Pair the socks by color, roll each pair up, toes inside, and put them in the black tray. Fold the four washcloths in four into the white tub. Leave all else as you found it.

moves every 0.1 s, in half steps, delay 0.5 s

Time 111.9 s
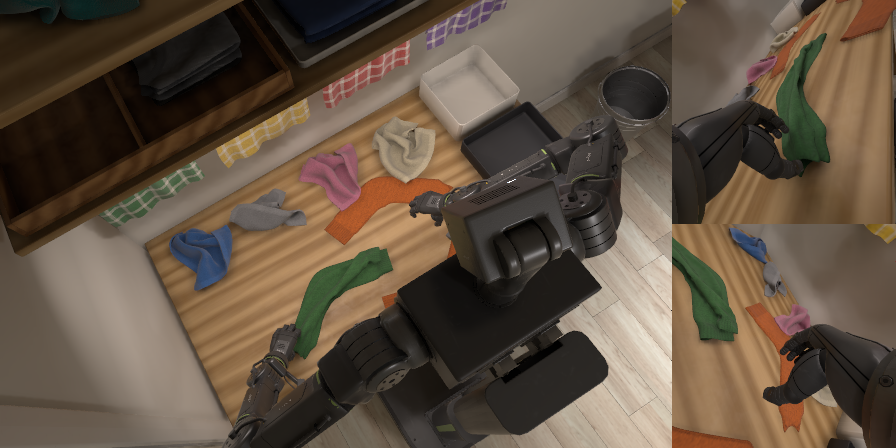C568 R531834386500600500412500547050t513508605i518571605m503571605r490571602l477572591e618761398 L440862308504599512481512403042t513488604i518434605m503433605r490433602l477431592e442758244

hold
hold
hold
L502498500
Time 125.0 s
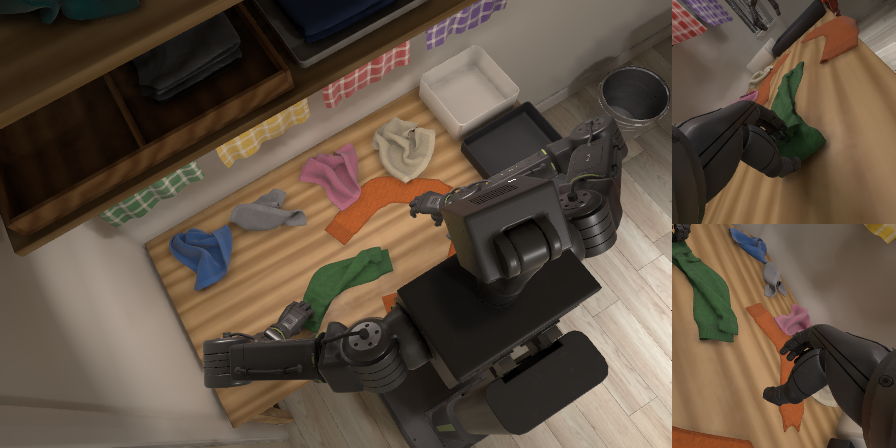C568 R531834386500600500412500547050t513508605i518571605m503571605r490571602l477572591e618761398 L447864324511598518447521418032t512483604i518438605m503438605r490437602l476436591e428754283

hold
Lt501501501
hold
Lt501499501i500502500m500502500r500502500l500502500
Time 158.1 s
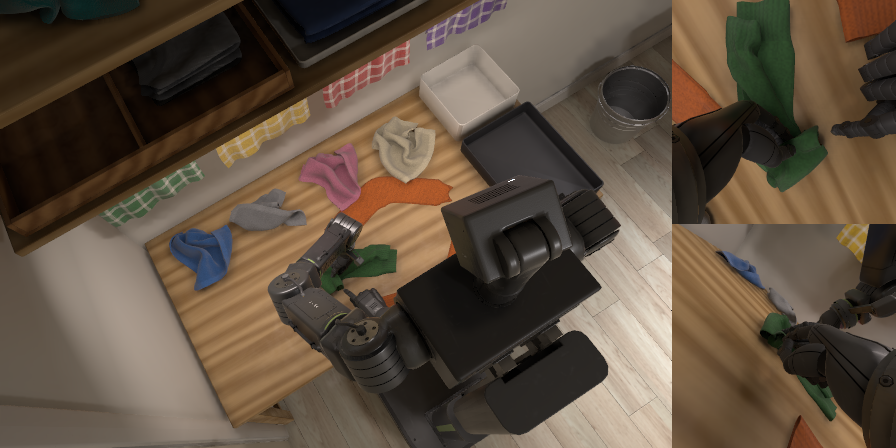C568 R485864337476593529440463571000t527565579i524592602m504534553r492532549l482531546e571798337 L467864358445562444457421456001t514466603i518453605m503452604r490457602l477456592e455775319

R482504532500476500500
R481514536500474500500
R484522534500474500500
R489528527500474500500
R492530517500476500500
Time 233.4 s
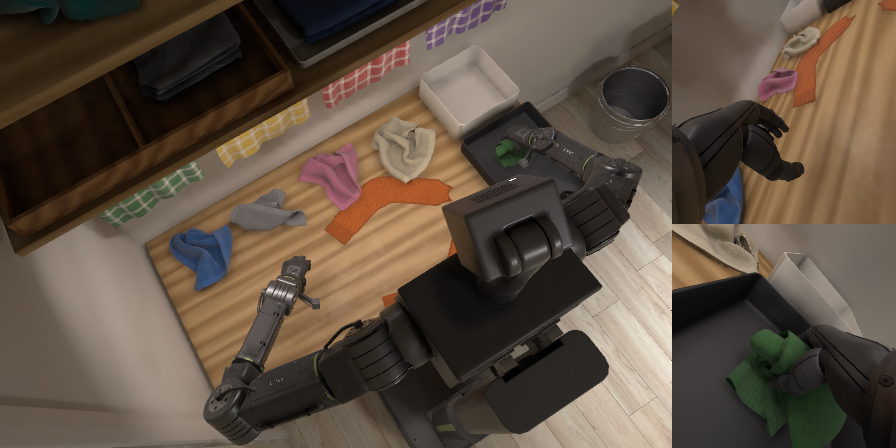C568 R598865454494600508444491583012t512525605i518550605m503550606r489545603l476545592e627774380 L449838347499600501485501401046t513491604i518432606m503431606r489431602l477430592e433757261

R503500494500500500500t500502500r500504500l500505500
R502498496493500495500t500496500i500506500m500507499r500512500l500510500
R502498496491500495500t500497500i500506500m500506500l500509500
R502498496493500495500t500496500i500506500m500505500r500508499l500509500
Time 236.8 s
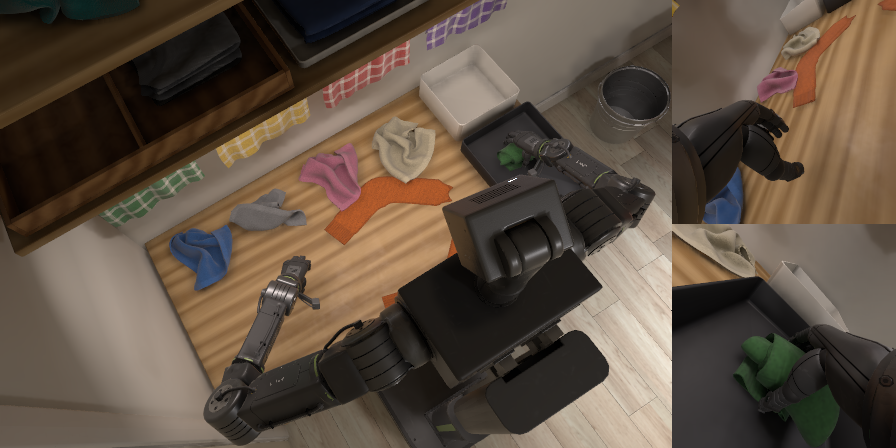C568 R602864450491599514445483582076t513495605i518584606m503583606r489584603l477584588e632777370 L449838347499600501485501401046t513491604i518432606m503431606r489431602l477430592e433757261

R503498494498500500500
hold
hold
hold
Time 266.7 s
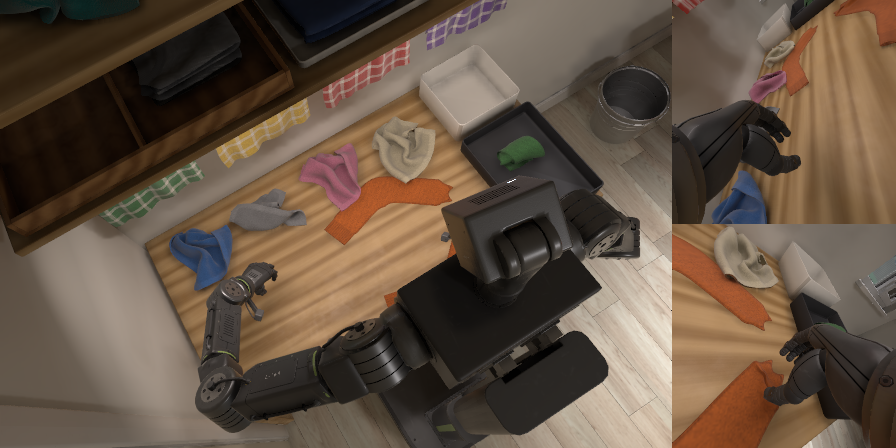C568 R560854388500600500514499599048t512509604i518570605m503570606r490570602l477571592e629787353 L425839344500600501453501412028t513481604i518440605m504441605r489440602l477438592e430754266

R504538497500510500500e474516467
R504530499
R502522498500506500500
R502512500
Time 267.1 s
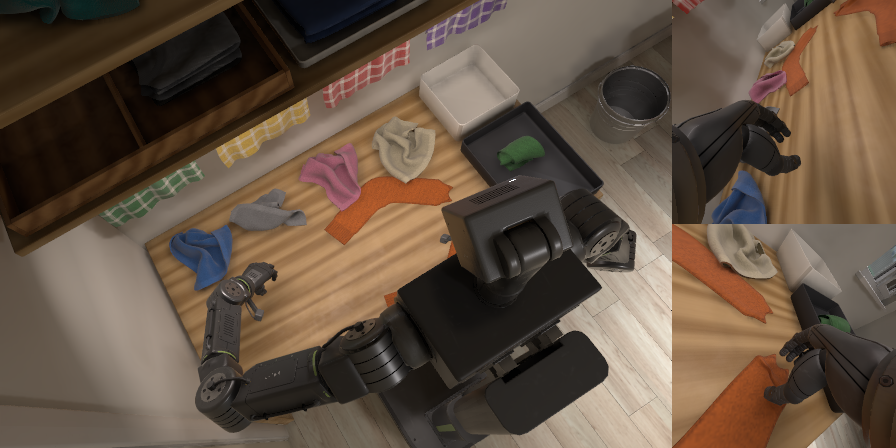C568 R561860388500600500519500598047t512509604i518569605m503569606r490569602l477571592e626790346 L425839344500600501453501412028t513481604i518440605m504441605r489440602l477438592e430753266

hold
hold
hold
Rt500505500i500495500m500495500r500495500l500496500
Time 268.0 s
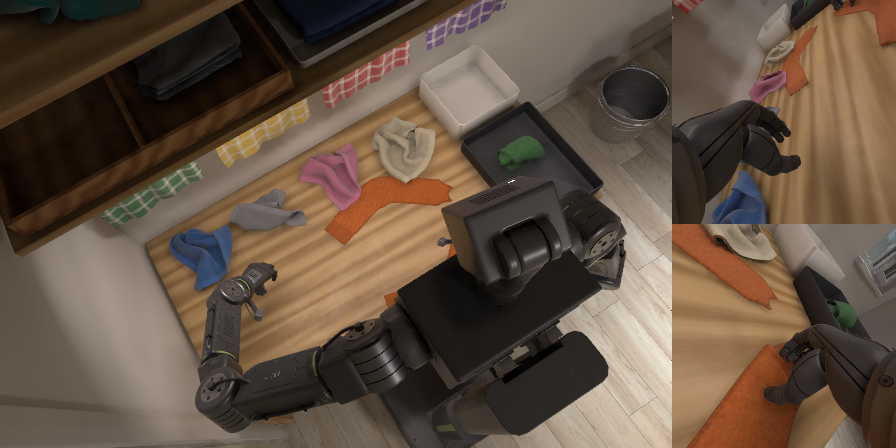C568 R562868387501600500526500596047t512509604i518569605m503569606r490569602l477571592e621793339 L425839344500600501453501412028t513481604i518440605m504441605r489440602l477438592e430754266

Rt500504500i500494500m500494500r500495500l500496500
Rt500504500i500494500m500494500r500494500l500496500
Rt500505500i500494500m500494500r500494500l500496500
Rt500505500i500494500m500494500r500494500l500495500
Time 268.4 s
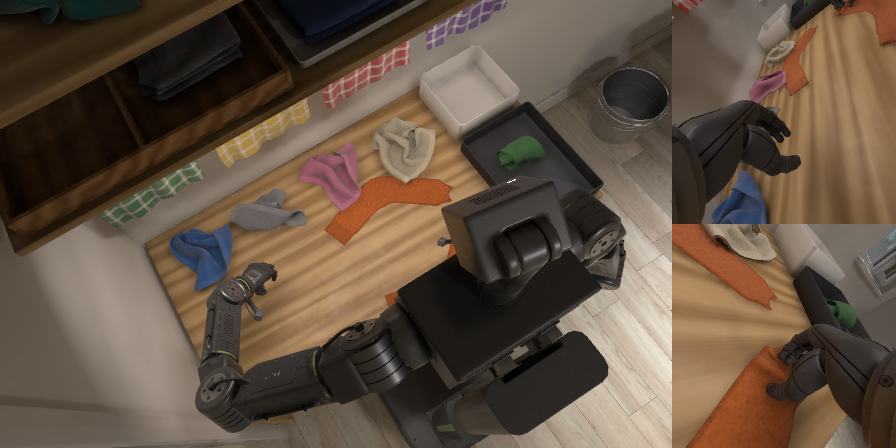C568 R562868388501600500526500596034t512515604i518562605m503561606r490562602l477564592e621793339 L425839344500600501453501412028t513481604i518440605m504441605r489440602l477438592e430754266

Rt500505500i500494500m500494500r500494500l500495500
Rt500505500i500494500m500494500r500494500l500494500
Rt500505500i500494500m500494500r500494500l500494500
Rt500506500i500493500m500494500r500494500l500494500
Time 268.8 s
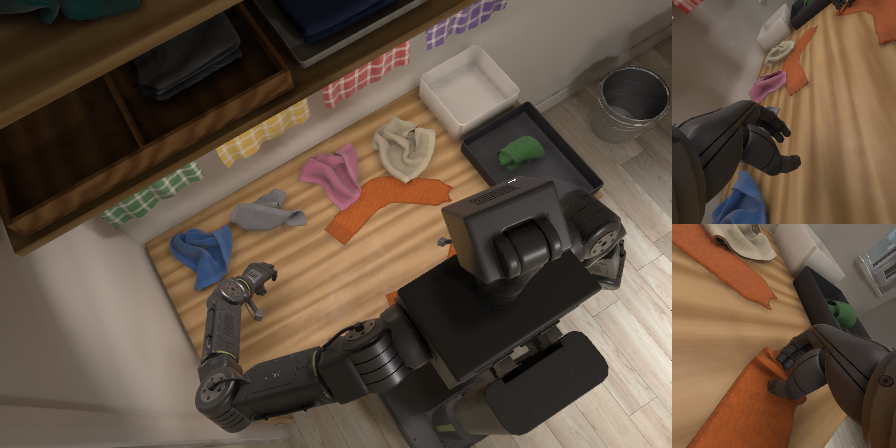C568 R562868388501600500526500596023t512519605i518555606m503553606r490555602l477559592e621793339 L425839344500600501453501412028t513481604i518440605m504441605r489440602l477438592e430754266

Rt500506500i500493499m500494499r500494500l500494500
Rt500507499i500493498m500494499r500494499l500494500
Rt501508499i500494498r500495499l500494500
Rt501509497m500497498l501494500
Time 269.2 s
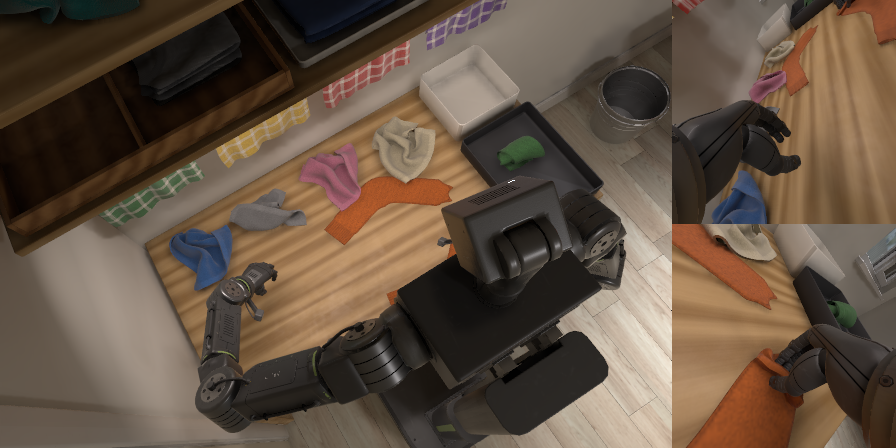C568 R562868388501600500526500596010t512524605i518548606m503546606r490548603l477553592e621793339 L425839344500600501453501412028t513481604i518440605m504441605r489440602l477438592e430754266

Rt503523492i498490496m501494496
Rt504534484i497483492m501490494
Rt505537481i498481490m501489494
hold
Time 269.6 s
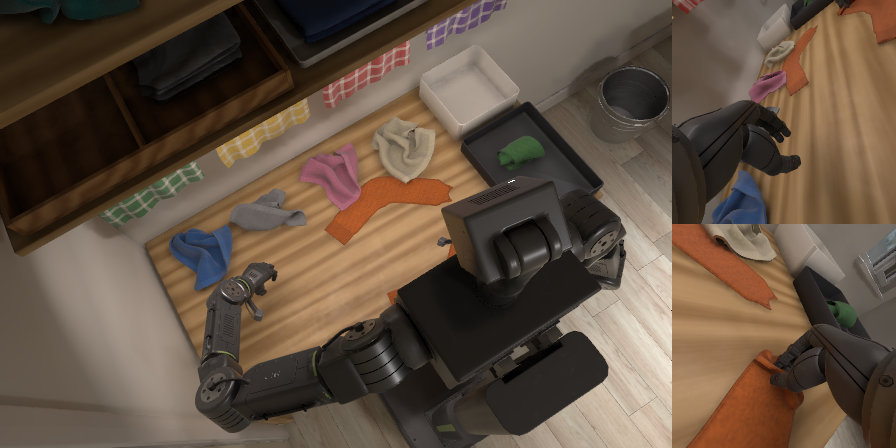C568 R562868388501600500526500596002t512527605i518542605m503541606r489540602l476545592e621793339 L425839344500600501453501412028t513481604i518440605m504441605r489440602l477438592e430754266

Rm499487493
hold
hold
Ri498481490
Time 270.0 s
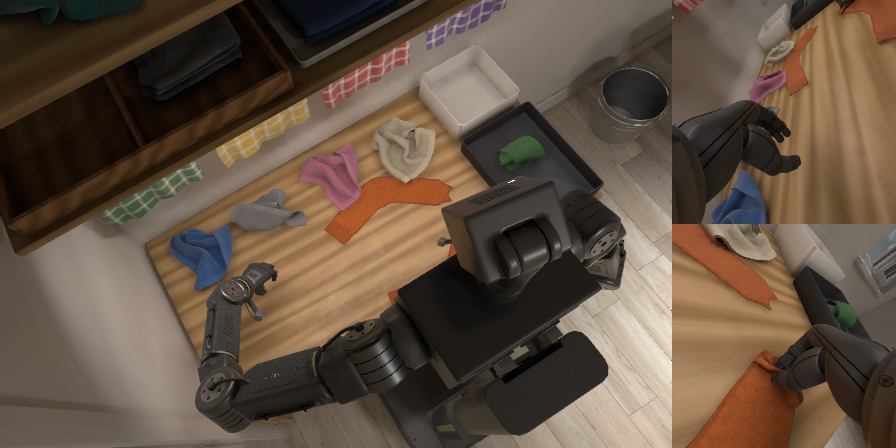C568 R562868387501600500526500596001t512528605i518541605m505542606r489538602l477540592e621793339 L425839344500600501453501412028t513481604i518440605m504441605r489440602l477438592e430754266

R502496498501496504500
R500484498503490506500
R496468498505482511500
R493452495506474515500
R489440495508468519500
R487436492509464521500
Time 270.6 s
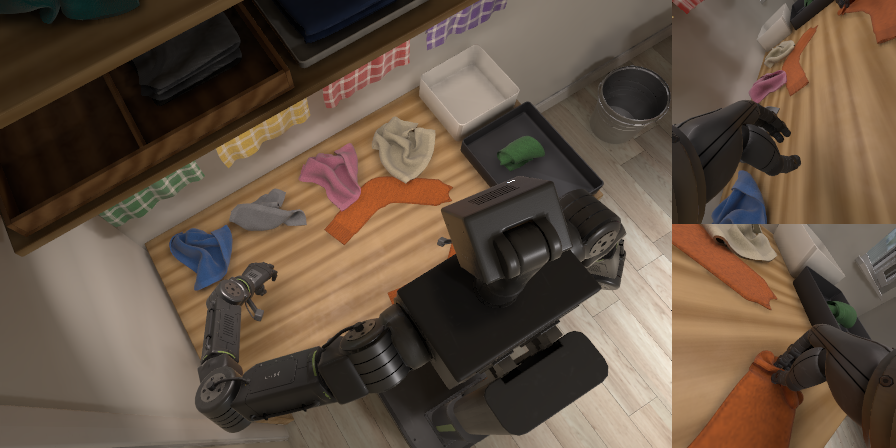C568 R562868388501600500526500596000t512529605i518542605m503542607r489538602l477540592e621793340 L425839344500600501453501412028t513481604i518440605m504441605r489440602l477438592e430754266

R483434490509464521500
R479436487510464519500
R481448490510470515500e537468523
R489468493507482511500
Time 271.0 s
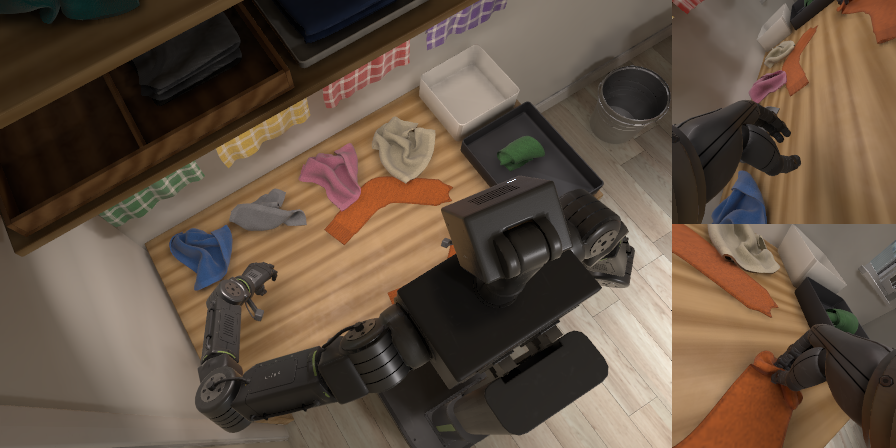C568 R561863387495600502517499598000t512529605i517542605m503542607r489538602l477540592e626791340 L425839344500600501453501412028t513481604i518440605m504441605r489440602l477438592e430754266

hold
hold
hold
R502500500
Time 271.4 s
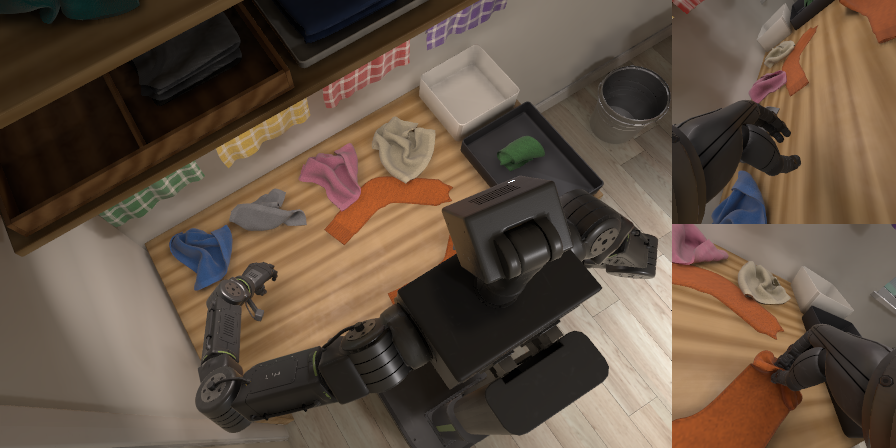C568 R557852386482598505496495600000t512529605i517542605m503542607r489538602l477540592e635784343 L425839344500600501453501412028t513481604i518440605m504441605r489440602l477438592e430754266

hold
hold
R504500500
hold
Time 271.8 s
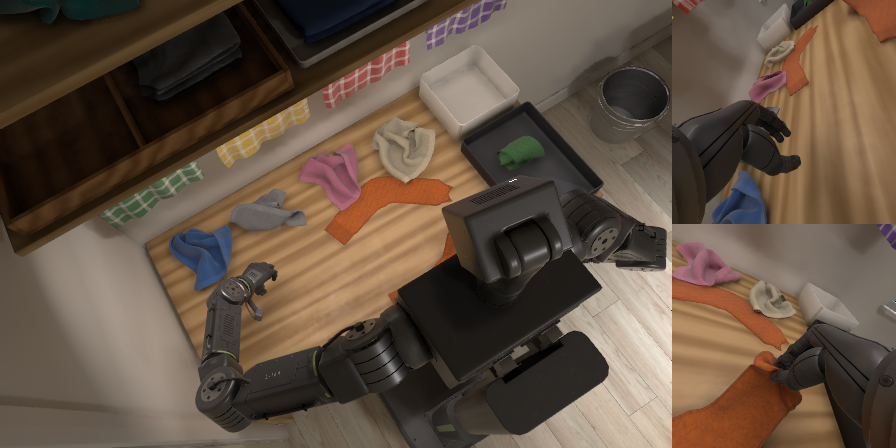C568 R555848385477597506489491599000t512529605i517542605m503542607r489538602l477540592e638782345 L425839344500600501453501412028t513481604i518440605m504441605r489440602l477438592e430754266

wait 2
R493478495505488507500
R481458490511476511500
R471442486514468516500
R468438484516466518500
R466438484516466518500
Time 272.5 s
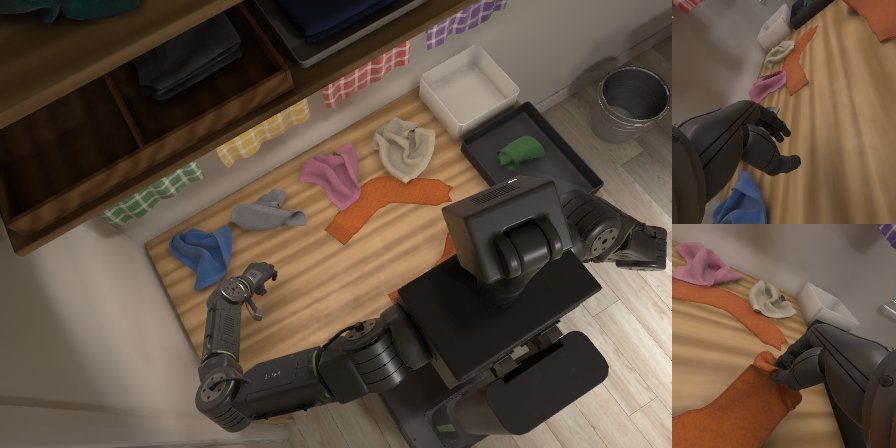C568 R556848385477597506489491599000t512529605i517542605m503542607r489538602l477540592e638782345 L425839344500600501453501412028t513481604i518440605m504441605r489440602l477438592e430754266

R464438481518466518500
R460438479520466519500
R458440479520466519500e510486513
R458442479522468519500i498480490e504492515
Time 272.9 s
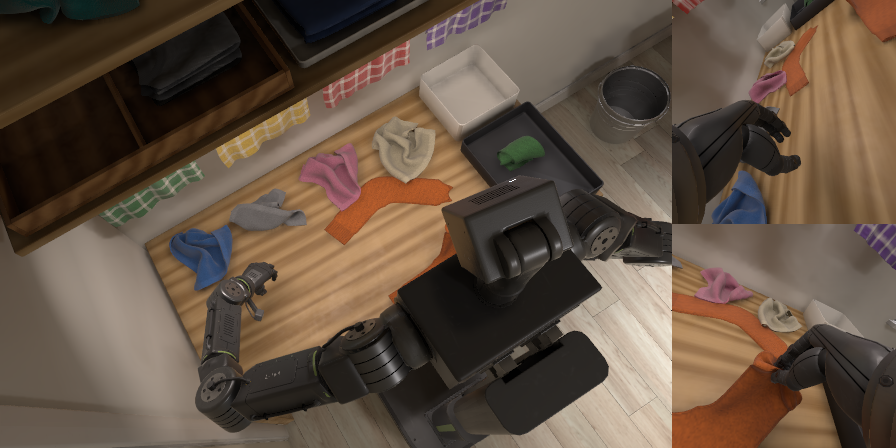C568 R552841384470595508476485596000t513529605i517542605m503542607r489538602l477540592e641779347 L425839344500600501453501412028t513481604i518440605m504441605r489440602l477438592e430754266

R456442478522468519500e501496512
R454442478524470517500e497502508
R450442478524470517500t504536480
R449444475524470517500
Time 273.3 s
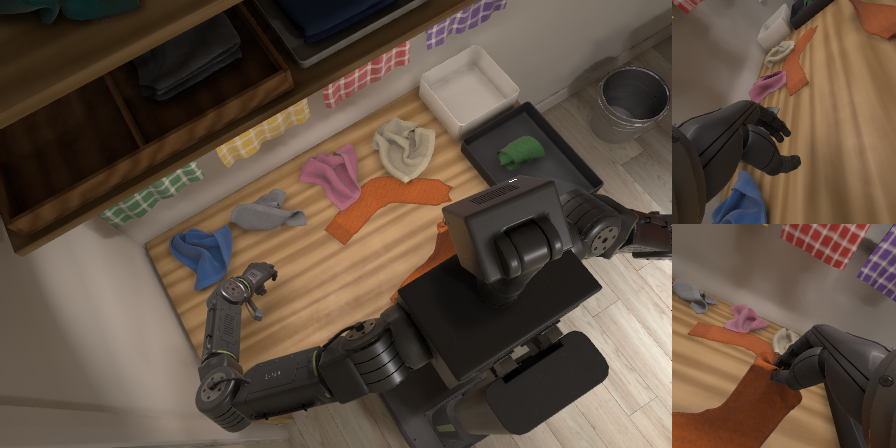C568 R545830381458590511460471587000t513529605i517542605m503542607r489538602l477540592e644775349 L425839344500600501453501412028t513481604i518440605m504441605r489440602l477438592e430754266

R449446475526470517500
R447446475528472518500
R447448475528472516500
R445448473528474516500
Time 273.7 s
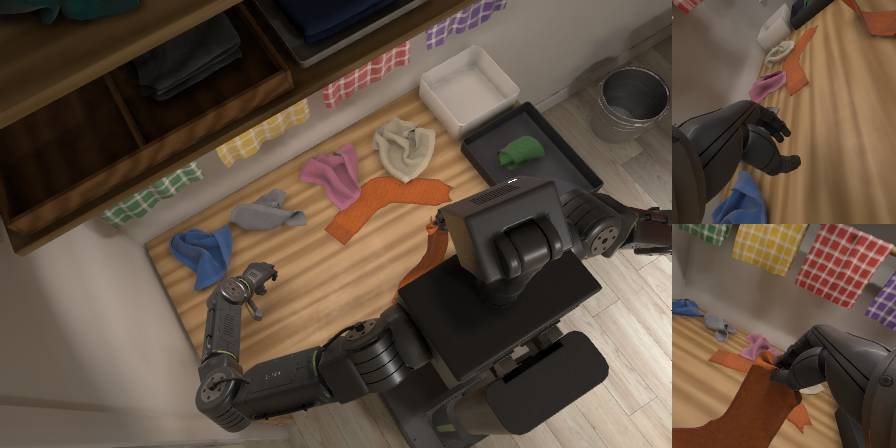C568 R536820377447584513448455573000t513529605i518542605m503542607r489538602l477540592e645774351 L425839344500600501453501412028t513481604i518440605m504441605r489440602l477438592e430754266

R445450473530474516500
R443452473530474516500
R441454473530476516500e460528513
R439454474533476514500e454530516
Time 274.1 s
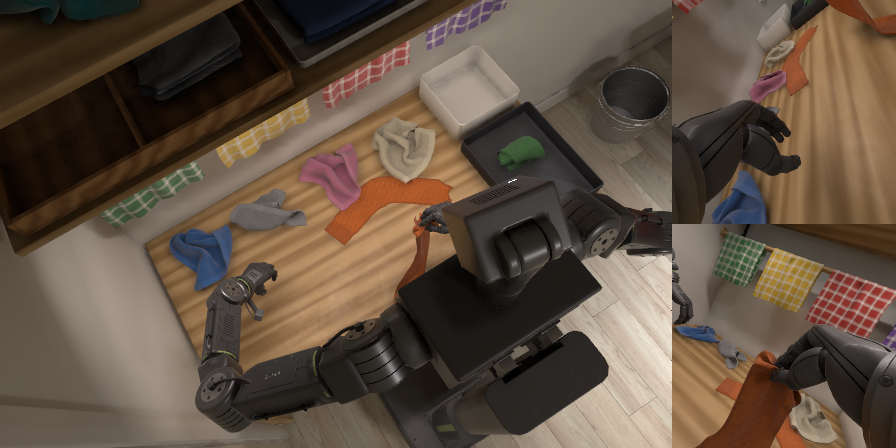C568 R526810373436575516442440555000t514530605i518542606m503542607r489538602l477540592e642777351 L425839344500600501453501412028t513481604i518440605m504441605r489440602l477438592e430754266

R439456474533478514500e450532514
R439456472533478514500e446532511
R439458472533480514500e444532509
R437460470534480514500e439532506
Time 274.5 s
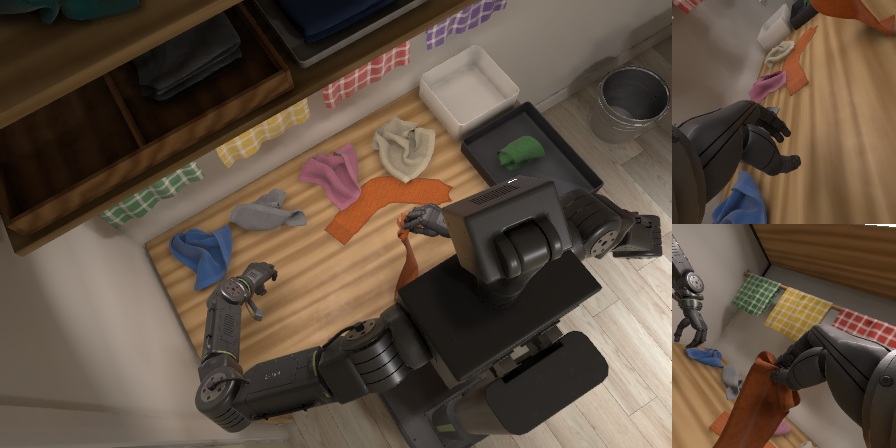C568 R516801368427566518442426534000t514530605i518543606m503542607r489538602l477540592e637782351 L425839344500600501453501412028t513481604i518440605m504441605r489440602l477438592e430754266

R437462472536482515500e435532502
R435464472536482515500e431534487
R435466472537482513500e426536463
R435468472537484513500e421536442
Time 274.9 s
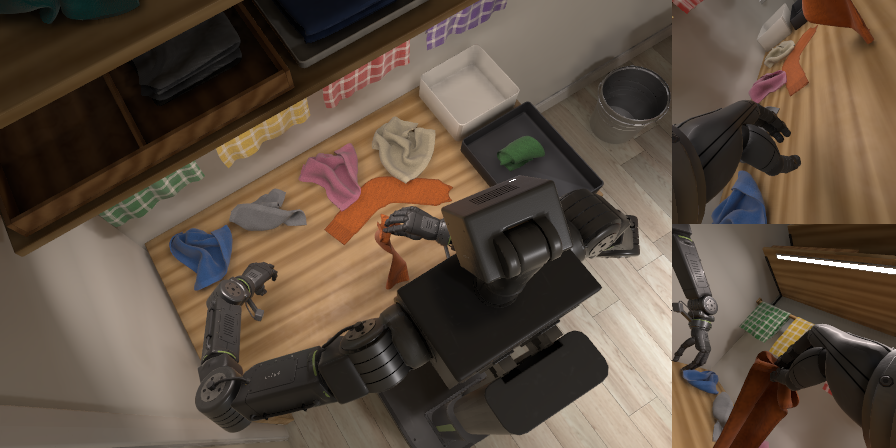C568 R506795364420557520445418514000t514530605i518543606m503542607r489538602l477540592e629787354 L425839344500600501453501412028t513481604i518440605m504441605r489440602l477438592e430754266

R437472472537486513500e419532442
R441474473535488512500e423524456
R446476477531490512500e431516475
R458482483525492509500e445510487
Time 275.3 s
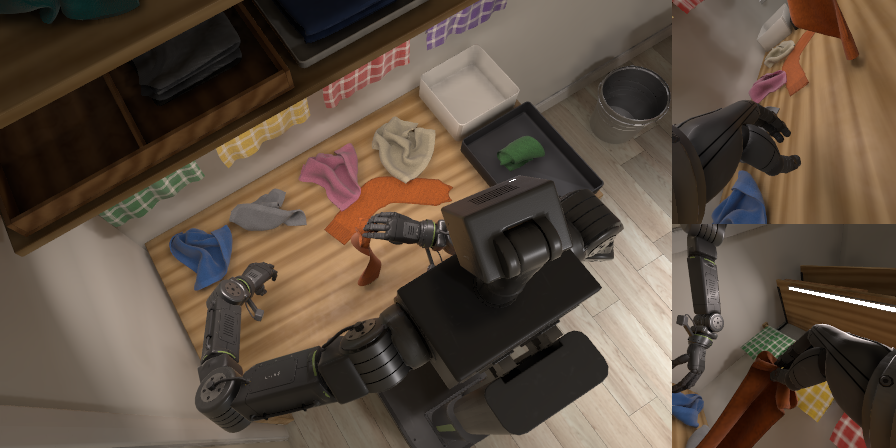C568 R494788359413545521452413490000t515530605i518543606m503541607r489538602l477540592e618793354 L425839344500600501453501412028t513481604i518440605m504441605r489440602l477438592e430753266

R469488486519494506500
R483492492512496503500
hold
hold
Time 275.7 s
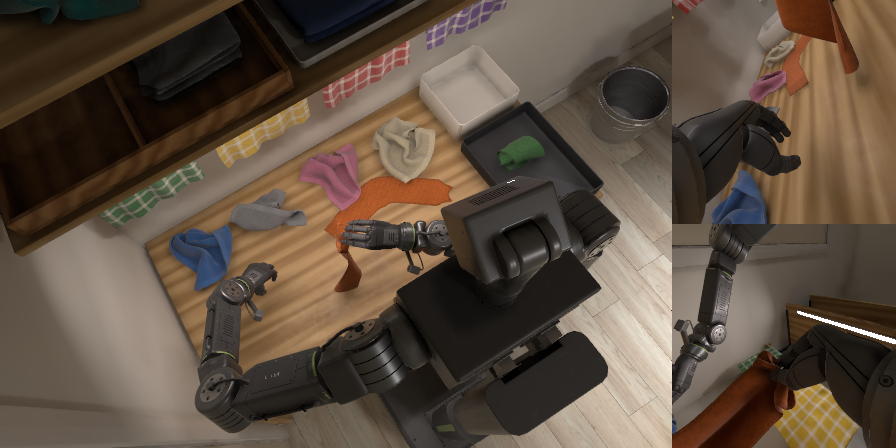C568 R481782354408532522462415464000t515530605i518543606m503541607r489538602l477540592e604798344 L425839344500600501453501412028t513481604i518440605m504441605r489440602l477438592e430753266

hold
R504500499
hold
hold
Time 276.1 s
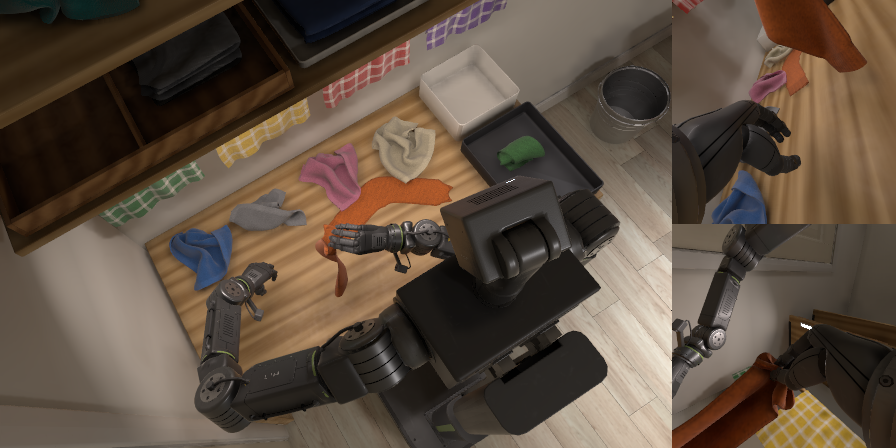C568 R475780352406526522466418454000t515531605i518543606m503541607r489538602l477540592e596800342 L425839344500600501453501412028t513481604i518440605m504441605r489440602l477438592e430753266

hold
hold
hold
hold
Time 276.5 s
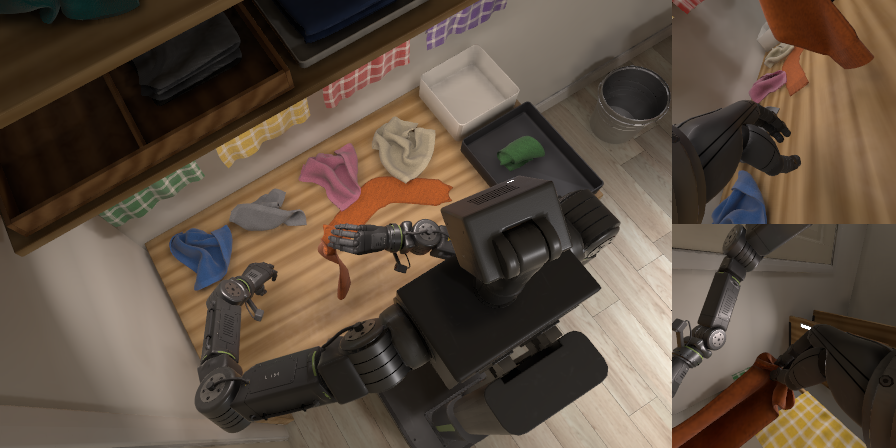C568 R475780352406526522466418454000t515531605i518543606m503541607r489538602l477540592e596800343 L425839344500600501453501412028t513481604i518440605m504441605r489440602l477438592e430753266

hold
hold
hold
hold
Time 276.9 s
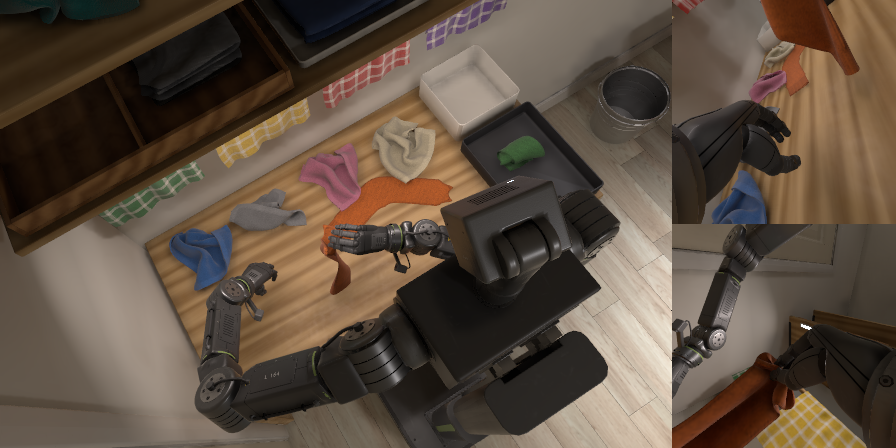C568 R475780351406526522466418454000t515531605i518543606m503541607r489538602l477540592e596800343 L425839344500600501453501412028t513481604i518440605m504441605r489440602l477438592e430753266

hold
hold
hold
hold
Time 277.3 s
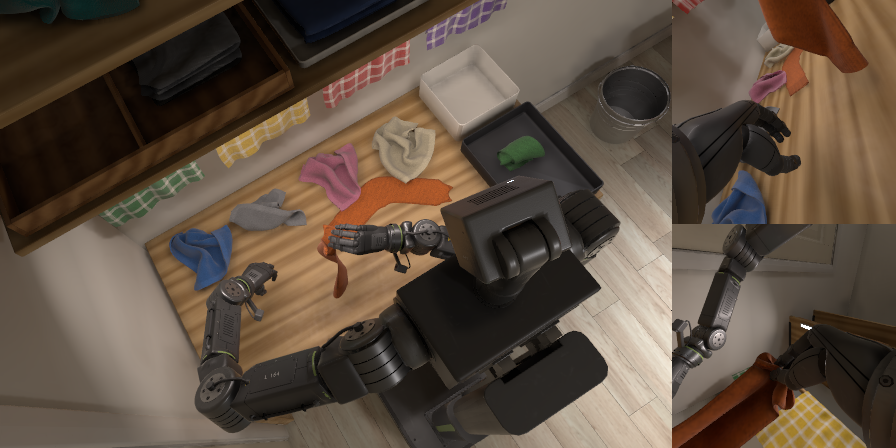C568 R475780351406526522466418454000t515531605i518543606m503541607r489538602l477540592e596800343 L425839344500600501453501412028t513481604i518440605m504441605r489440602l477438592e430753266

hold
hold
hold
hold
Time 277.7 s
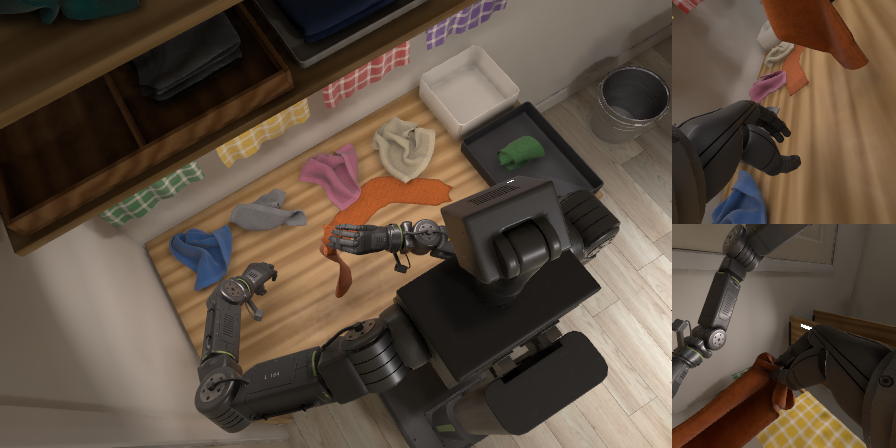C568 R475780351406526522466418454000t515531605i518543606m503541607r489538602l477540592e596800343 L425839344500600501453501412028t513481604i518440605m504441605r489440602l477438592e430753266

hold
hold
hold
hold
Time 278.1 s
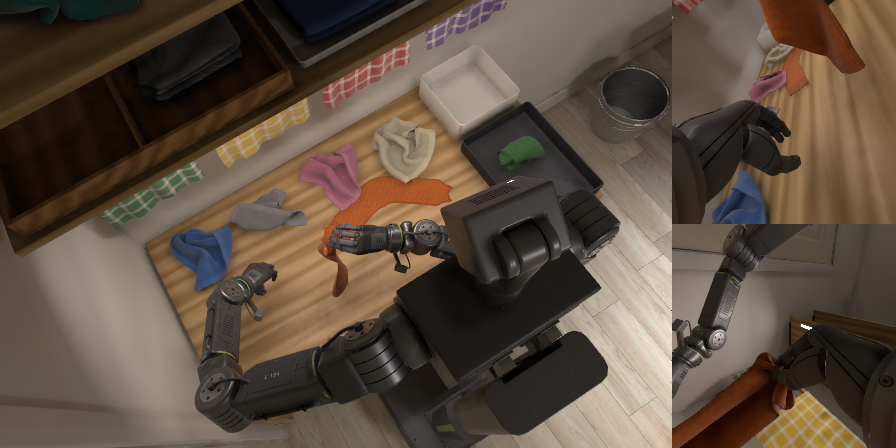C568 R475780351406526522466418454000t515531605i518543606m503541607r489538602l477540592e596800343 L425839344500600501453501412028t513481604i518440605m504441605r489440602l477438592e430753266

hold
hold
hold
hold
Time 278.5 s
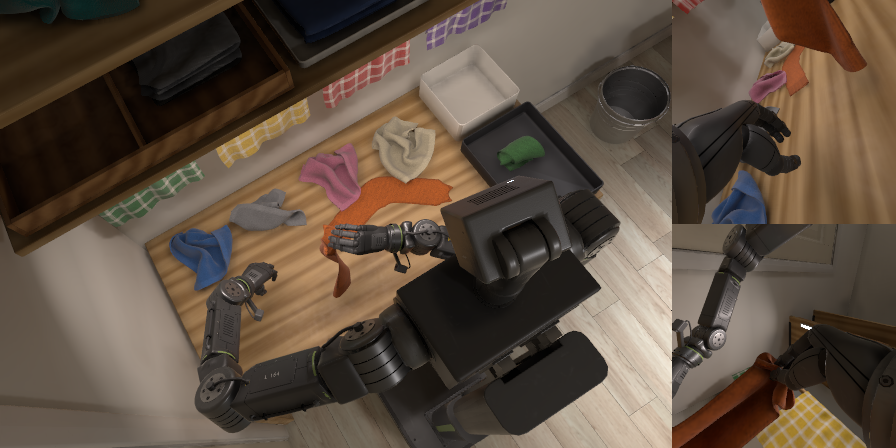C568 R475780351406526522466418454000t515531605i518543606m503541607r489538602l477540592e596800343 L425839344500600501453501412028t513481604i518440605m504441605r489440602l477438592e430753266

R500502504494502501500
R497506510484504500500
R494514515474508501500
R496520520466512500500
R498526518462512499500
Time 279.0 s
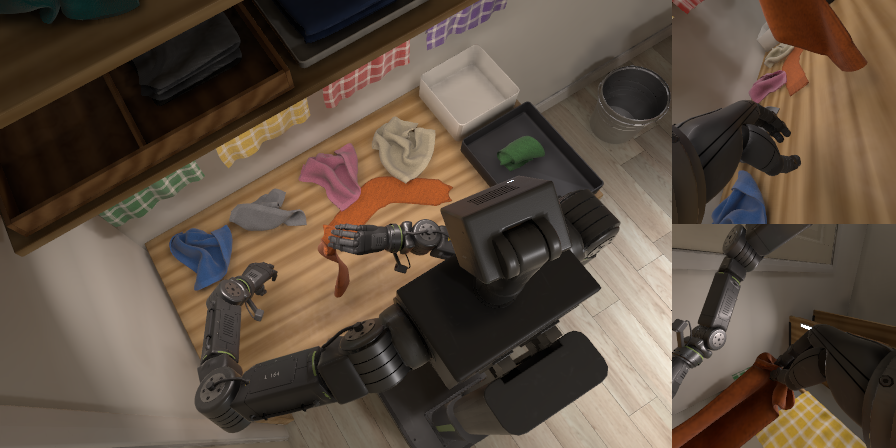C568 R475780351406526522466418454000t515531605i518543606m503541607r489538602l477540592e596800343 L425839344500600501453501412028t513481604i518440605m504441605r489440602l477438592e430753266

R504532515462512499500
R518542514467512494500
R532548516473510489500
R548554520480506485500
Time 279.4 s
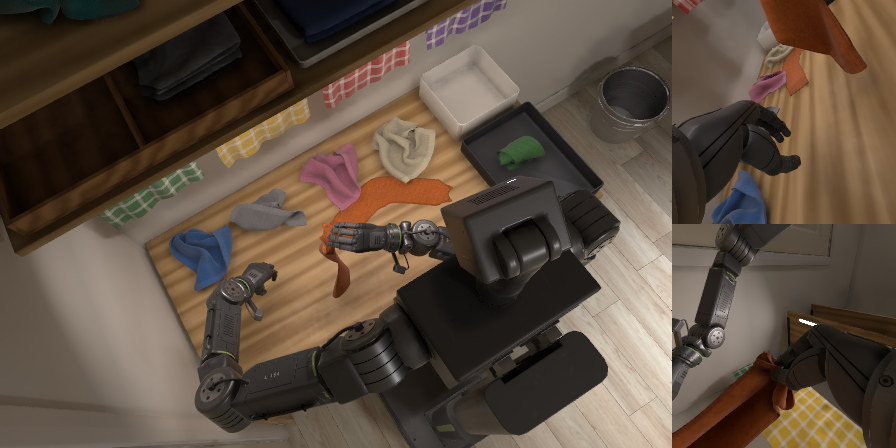C568 R474781353406528522465415461000t515531605i518543606m503541607r489538602l477540592e595800340 L425839344500600501453501412028t513481604i518440605m504441605r489440602l477438592e430753266

R556558523484504484500
R560560522486502482500
R560558520488500480500
R559558515490500481500
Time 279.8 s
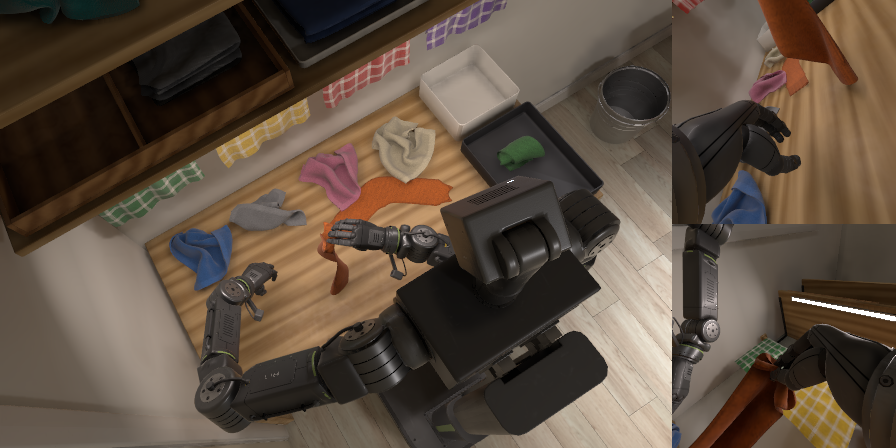C568 R474787356409534521462409484000t515531605i518543606m503541607r489538602l477540592e594800331 L425839344500600501453501412028t513481604i518440605m504441605r489440602l477438592e430753266

R559556515492498481500
R559556515492498481500
R561556516493498479500
R561558516493498479500
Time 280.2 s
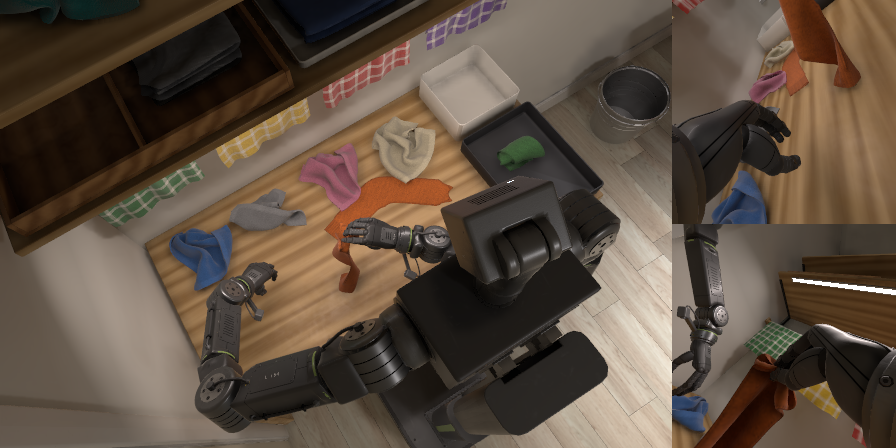C568 R483797360413545520453412495000t515531605i518543606m503541606r489538602l477540592e603799334 L425839344500600501453501412028t513481604i518440605m504441605r489440602l477438592e430754266

R557554515494500481500
R539538511496500487500
hold
R508506501
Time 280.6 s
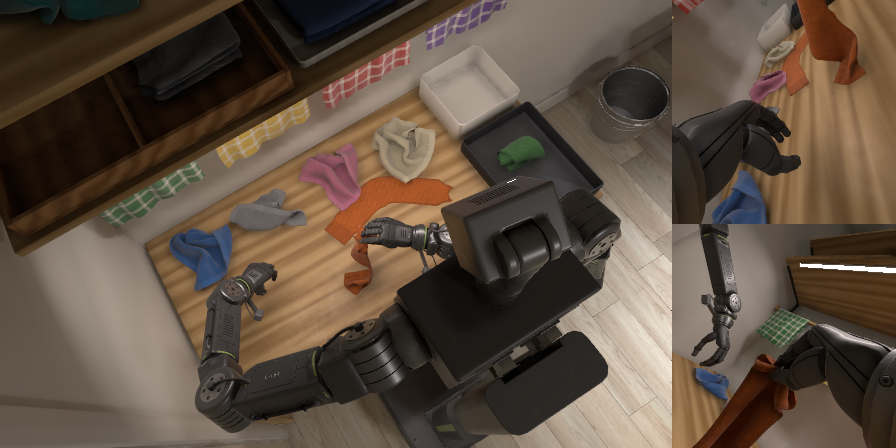C568 R493808363419556516443418499000t515531605i518543606m503541606r489538602l477540592e613796341 L425839344500600501453501412028t513481604i518440605m504441605r489440602l477438592e430754266

hold
hold
hold
hold
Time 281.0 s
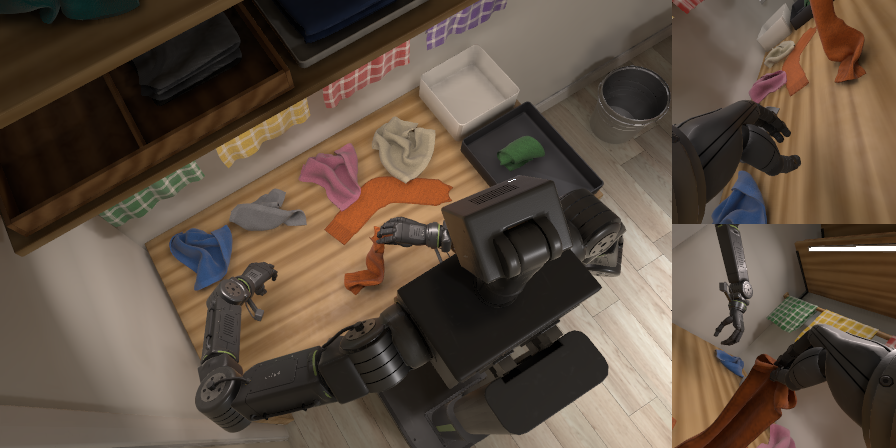C568 R502817366426566514434425502000t515531605i518543606m503541606r489538602l477540592e621792346 L425839344500600501453501412028t513481604i518440605m504441605r489440602l477438592e430754266

R502498498
R502498496
hold
hold
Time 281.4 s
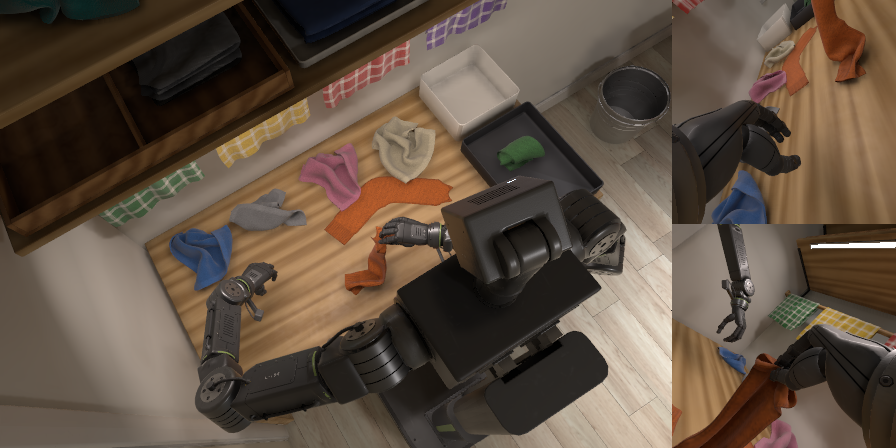C568 R503818366426566513433426502000t515531605i518543606m503541606r489538602l477540592e622792347 L425839344500600501453501412028t513481604i518440605m504441605r489440602l477438592e430754266

hold
hold
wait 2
R515506506498498498500e506496497
R529514512499498496500e515492494
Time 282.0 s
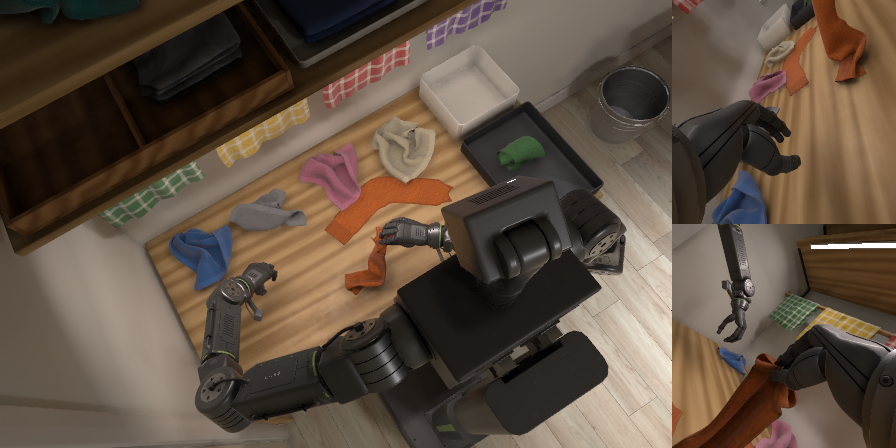C568 R503818366426566513433426502000t515531605i518543606m503541606r489538602l477540592e622792347 L425839344500600501453501412028t513481604i518440605m504441605r489440602l477438592e430754266

R548528518497496492500e525488491
R560538522497496490500e531484492
R566544524495496489500
R566546524495496489500
R564548522496496487500
R562552520496496483500
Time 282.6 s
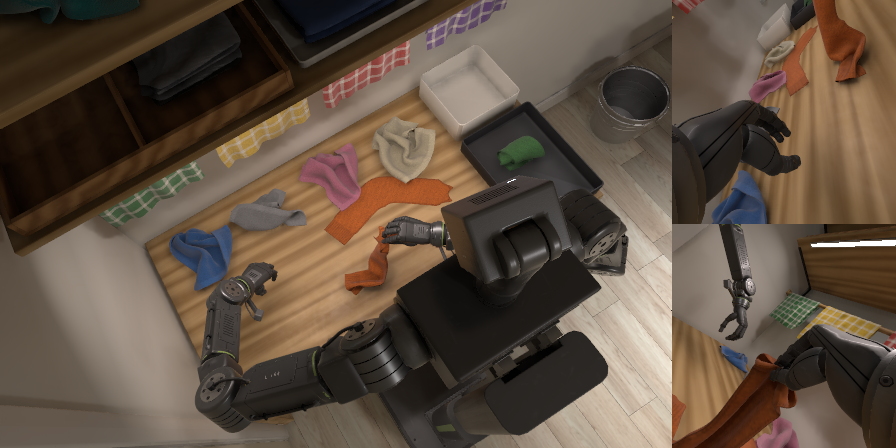C568 R504819367427567512432426502000t515531605i518543606m503541606r489538602l477540592e623792346 L425839344500600501453501412028t513481604i518440605m504441605r489440602l477438592e430753266

R560554520496498481500
R558556517497500479500
R559558515497500479500
R557558513497500479500
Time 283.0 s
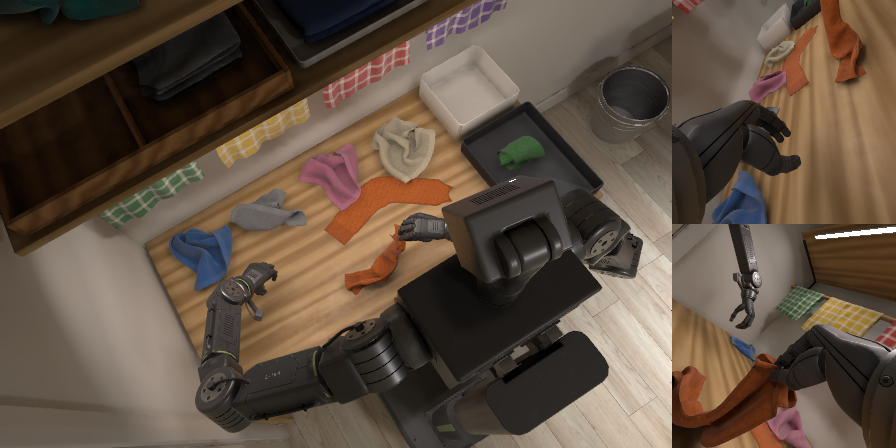C568 R516827371432573508427431501000t515531605i518543606m503541606r489538602l477540592e628789344 L425839344500600501453501412028t513481604i518440605m504441605r489440602l477438592e430753266

R557560513495500477500
R555560511495500477500
R557560511497500477500
R557560511497500477500
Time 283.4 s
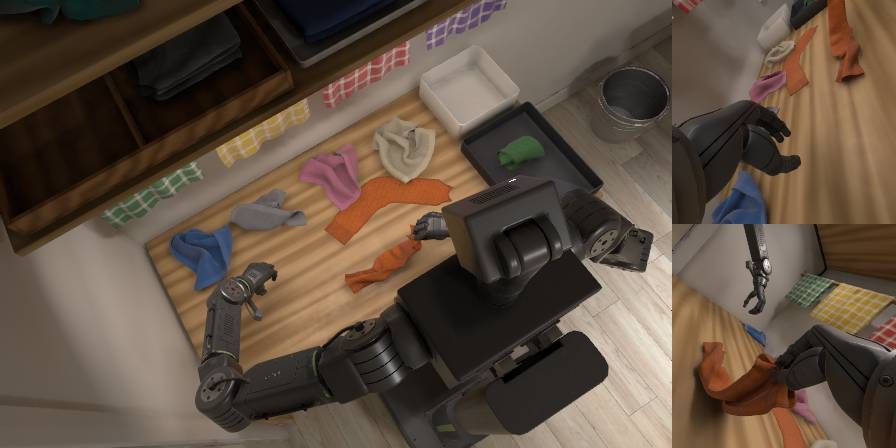C568 R526837375440580506420440502000t515531605i518543606m503541606r489538602l477540592e632786347 L425839344500600501453501412028t513481604i518440605m504441605r489440602l477438592e430754266

R557558509497500475500e507490521
R555558509497502475500e505490521
R552554506497502477500
R548550506497502479500
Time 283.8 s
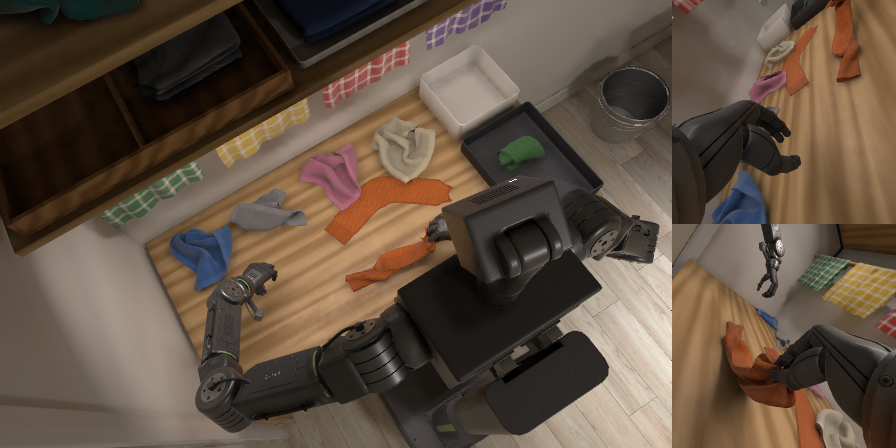C568 R536848377451587504413451503000t515531605i518543606m503541606r489538602l477540592e635783350 L425839344500600501453501412028t513481604i518440605m504441605r489440602l477438592e430753266

R540542503498500482500
R530532502500500486500
R518518500
R510508499
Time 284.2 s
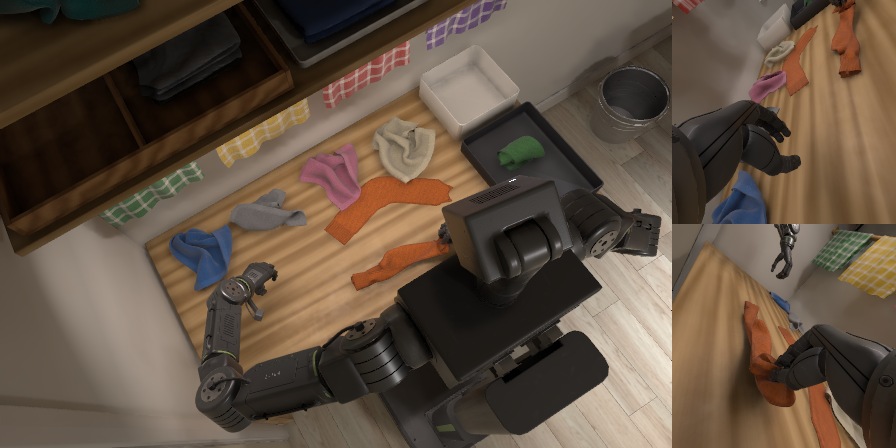C568 R546859379464593503407464504000t515531605i518543606m503540606r489538602l477540592e636782353 L425839344500600501453501412028t513481604i518440605m504441605r489440602l477438592e430754266

hold
hold
hold
hold
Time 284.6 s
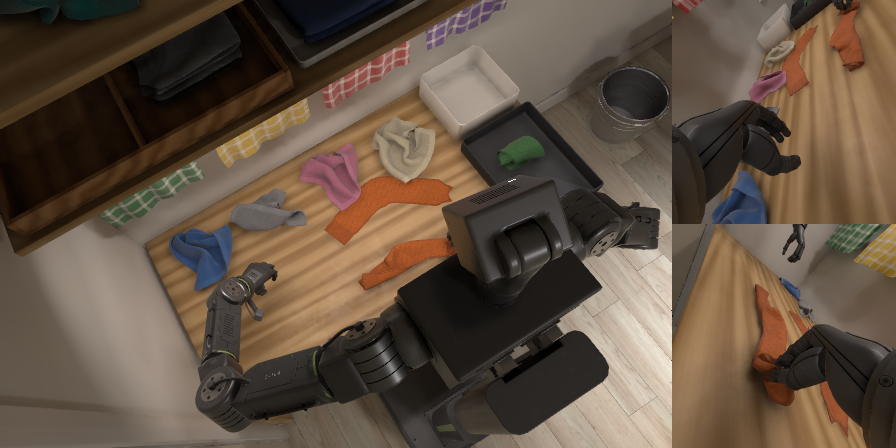C568 R553866380473596502404473505000t515531605i518543606m503540606r489538602l477540592e636780356 L425839344500600501453501412028t513481604i518440605m504441605r489440602l477438592e430753266

hold
R500500498
hold
hold
R500500500
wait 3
L520500504498496502500
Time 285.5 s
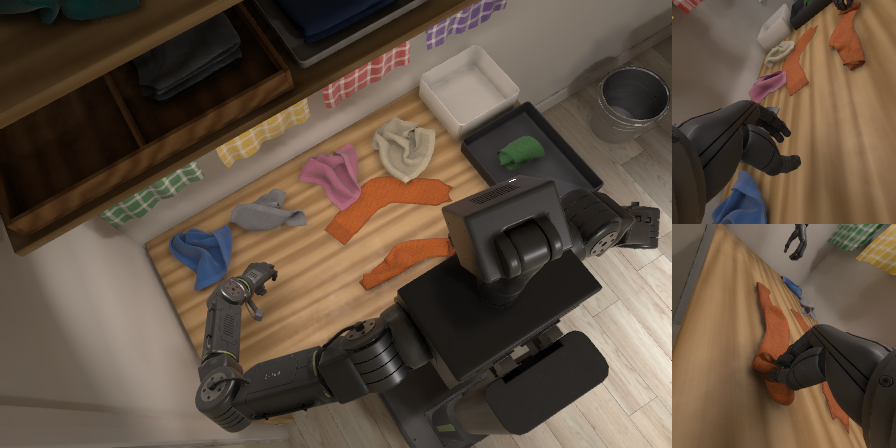C568 R553866380474596502404474505000t515531605i518543606m503540606r489538602l477540592e636780357 L425839344500600501453501412028t513481604i518440605m504441605r489440602l477438592e430753266

L539502509496492501500
L565506514492486503500
L582508518490482503500
L594508522490478503500e495500524
L598510522490478501500
L598512522490476501500
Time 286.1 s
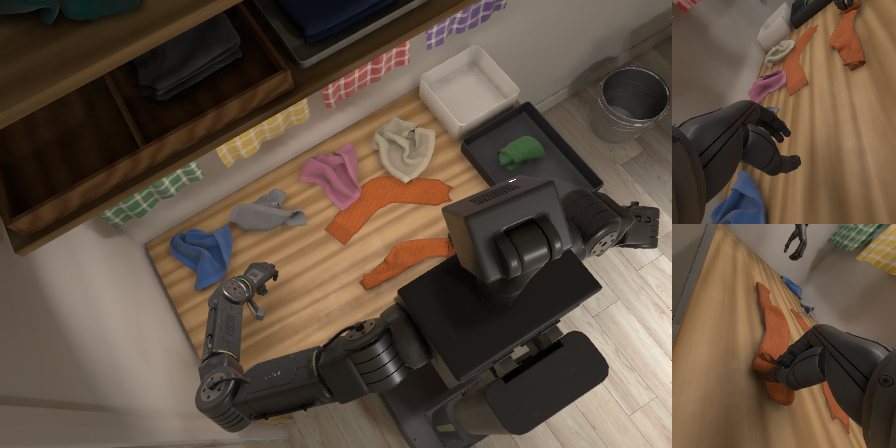C568 R553866380474596502404474505000t515531605i518543606m503540606r489538602l477540592e636780357 L426839344500600500454500411028t513481604i518440605m504441605r489440602l477438592e430753266

L598514522490476501500
L596516524490476503500
L594518524490476503500
L592520524490476503500
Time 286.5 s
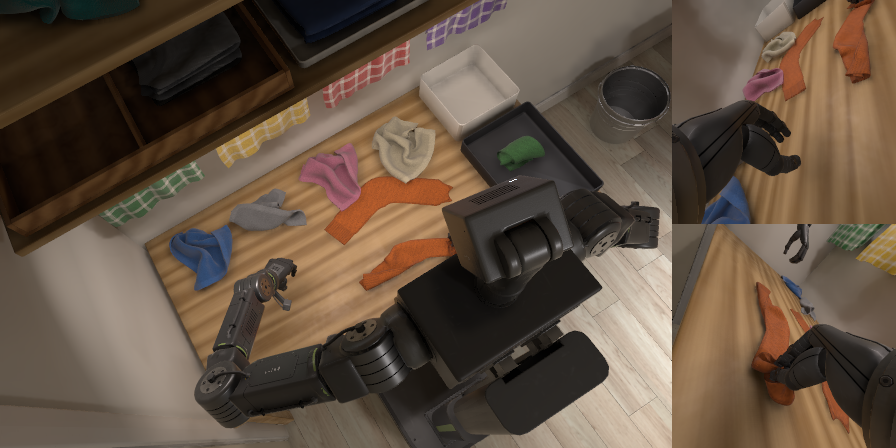C568 R553866380474596502404474505000t515531605i518543606m503540606r489538602l477540592e636780357 L440841347498600493464493407028t513481604i518440605m504441605r489440602l477438592e429753268

L592522522490476503500
L590528519490476503500
L590534519490478503500
L587542517490478503500
